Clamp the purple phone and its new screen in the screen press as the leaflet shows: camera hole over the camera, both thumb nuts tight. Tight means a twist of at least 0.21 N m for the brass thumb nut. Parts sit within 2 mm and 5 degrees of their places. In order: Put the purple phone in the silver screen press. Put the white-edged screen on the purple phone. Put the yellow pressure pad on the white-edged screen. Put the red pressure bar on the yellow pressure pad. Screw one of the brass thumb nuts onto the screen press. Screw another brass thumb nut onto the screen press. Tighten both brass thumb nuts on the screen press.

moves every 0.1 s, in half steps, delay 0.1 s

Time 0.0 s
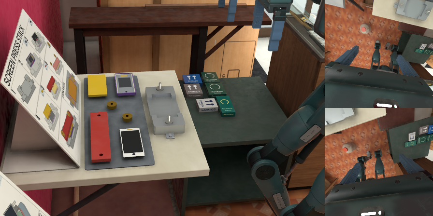C534 R555629574500600501487499599110e571604640 L565605482500600500488500599110e606568421

hold
B504500500
B515500500
B529500500
B543500500
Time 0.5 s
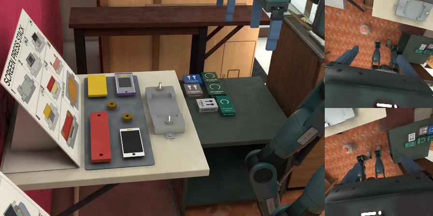C534 R552628574500600501487499599110e569604640 L562604482499600500488500599110e603568421

B554500500
B561500500
B563500500
B561500500
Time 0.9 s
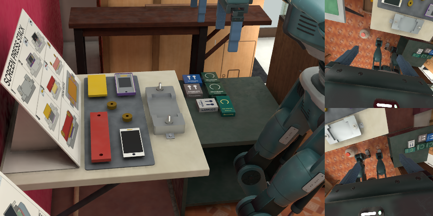C534 R529629571500600501487499599110e549604637 L539605479500600500488500599110e583568418

B555500500
B546500499
B534500499
B519500500
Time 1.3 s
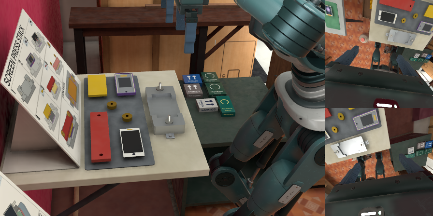C534 R507629568501600501487499599110e526604634 L516605476500600500488500599110e560568415

hold
hold
hold
hold
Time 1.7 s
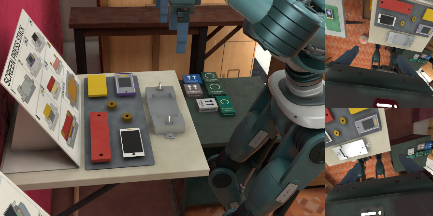C534 R505628568500600501487499599110e521604633 L514605476500600500488500599110e555568415

hold
hold
hold
R493512496500518500466e501488502 L498504500500512500460
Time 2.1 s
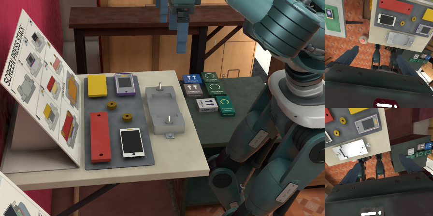C534 R505629568500600501487499599110e521604633 L514605476500600500488500599110e555568415

R483526492500536500500e504474507 L496512501500526500500
R470546487500552500500e503472505 L491520502500548500500e496506499
R459564482500562500500e497486497 L489526502500568500500e488520499
R452578478500568500500e488512483 L487534501500582500500
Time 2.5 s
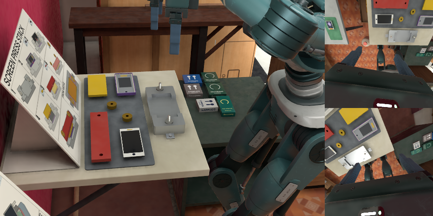C534 R501636566501600501515499599110e521600634 L513607476500600500513500599088e554569415

R446582475498568501500e486528480 L483540502500588500500
R446586475498568501500 L481546504500590500500
R446586477500568502500 L481550504500590500500
R448584475500568502500 L481552504500590500500
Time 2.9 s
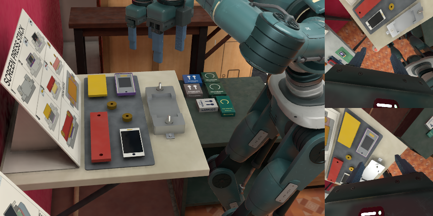C534 R490653561501600500560499580083e518604630 L509616476500600500568500573070e551576414

R450580476500568502500 L481554504500590500500e485530501
R458568480500566502500 L479552503500590500500e487526501
R465558483500566500500 L479552503500590500500e487528503
R476540488498558500500 L479554501500590500500e487534503
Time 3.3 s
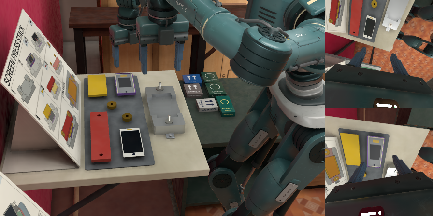C534 R480668557500600501590499543076e515612623 L505627477500600500599500517070e547582415

R483526492498546501500 L479554503500592500500e489530502
R493512496500526502500 L481552504500590500500
L481552504500590500500
L479552503502590500500
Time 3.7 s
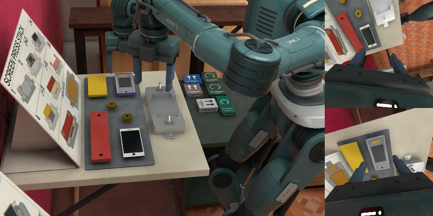C534 R478673555500600500599500516076e514615620 L501638478501600500589499454070e544589416

L479552503502592500500
L479552503500590502500e490522508
L481552504500590502500e489516510
L481554504500590500500
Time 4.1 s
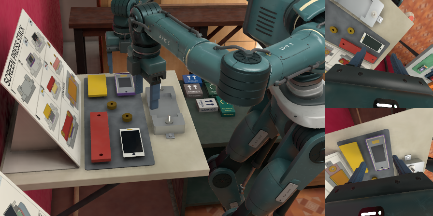C534 R478673555500600500599500516076e514615620 L496649479500600500543500410070e542595418

L479552501500590500500
L479552501500590500500
L481550504502590500500
L483546502502590500500e491516510
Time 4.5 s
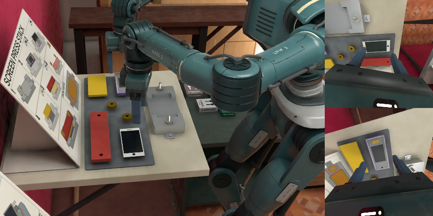C534 R478673555500600500599500517076e514615620 L492660479500600500480500402070e539600420

L483540502500588500500
L487530503500572502500e492492508
L493518503500546500500e490464508
L498504500500520500500e496462507
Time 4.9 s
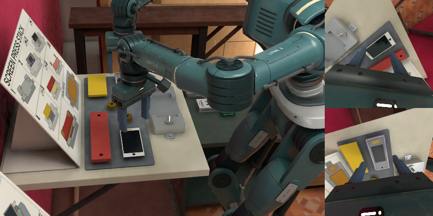C534 R478673555500600500599500517076e514615620 L489668480500600500431500428070e537602422

hold
hold
hold
hold
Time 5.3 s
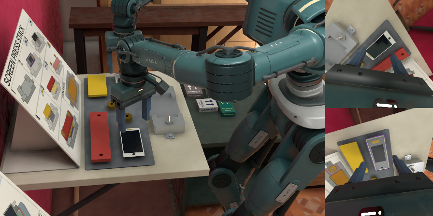C534 R478673555500600500599500517076e514615620 L489668480500600500427500431070e537597423

R500516500 L500502500500480500500
R500532500 L498502500500460500500
R500544498 L498504500500438502500
R500546498 L498504501500422502500e500496500
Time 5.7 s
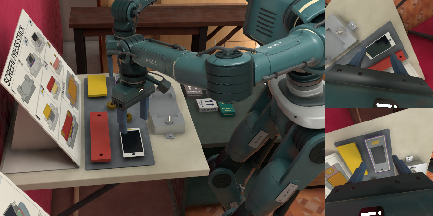C534 R478677555500600500599500517076e514617620 L489668480500600500442500419070e537597423

R500540498 L498506501500412500500
R502528500 L496506501500412500500
R500514500500502500500 L498510500500412500500
L498508500500412502500e500504502
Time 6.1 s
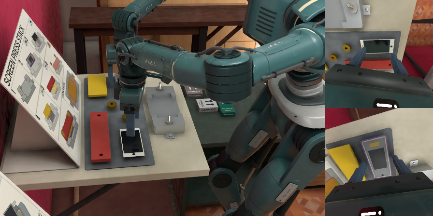C534 R478684555500600500599500517076e515620619 L489669480500600500499500400070e536598424

L498508500500412502500e497500503
L496508501500414500500e497500503
L496508501500412500500e497502503
L498506500500412500500e497502503
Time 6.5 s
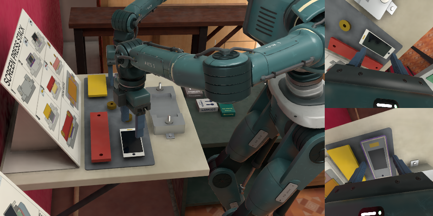C534 R478685555500600500599500516076e515620619 L488671480500600500558500419070e536598424

L500506500500412500500
L498504500500414500500
L498504501500412500500
L498504501498414500500e497500503
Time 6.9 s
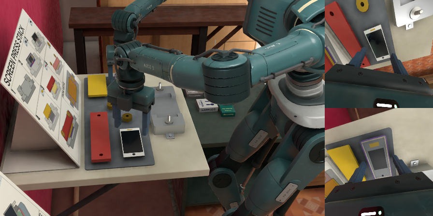C534 R478685555500600500599500516076e515620619 L487672480500600500595500468070e536599424

L500504500498428500500
L500502500500446502500
L500500500500470502500
L500500500
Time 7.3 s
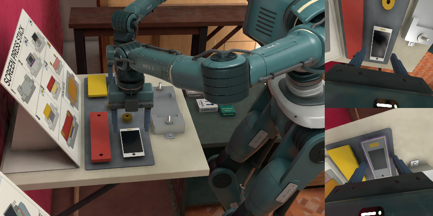C534 R478685555500600500599500516076e515620619 L487673480500600500599500515070e535600425

hold
hold
R500500500500500500474
hold
hold
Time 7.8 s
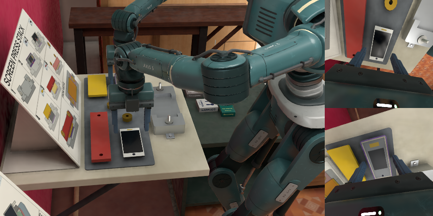C534 R478685555500600500599500516075e515620619 L487673480500600499599500516070e535600425

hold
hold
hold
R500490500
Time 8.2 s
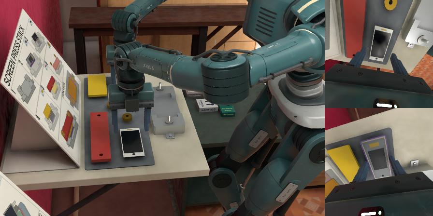C534 R478685555500600500599500516059e515620619 L487673480500600499599500516070e535600425

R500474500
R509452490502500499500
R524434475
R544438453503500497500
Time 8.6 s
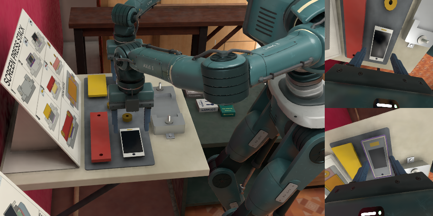C534 R479678554501600501599499516060e514618619 L487673480500600499599500516070e535600425

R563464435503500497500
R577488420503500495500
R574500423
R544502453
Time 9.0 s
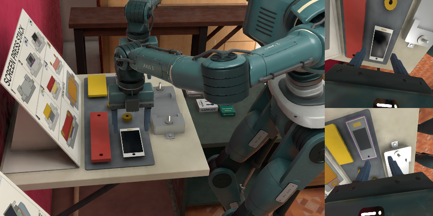C534 R492671540503600503599496516050e511616612 L487673480500600499599500516070e535600425

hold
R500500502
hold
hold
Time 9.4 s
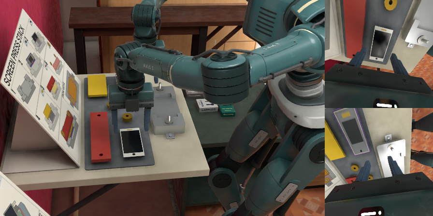C534 R496671536503600503599496515050e510617607 L487673480500600499599500516070e535600425

R489502512500500502526
R475504527
R456506547498498501500
R442506560498498501500
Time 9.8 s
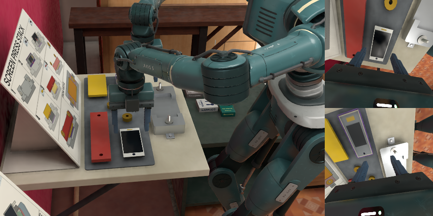C534 R492672540503600503599497516068e510617609 L487673480500600499599500516070e535600425

R442506562497498503500
R448506553
R462504540
R476504525498500501500
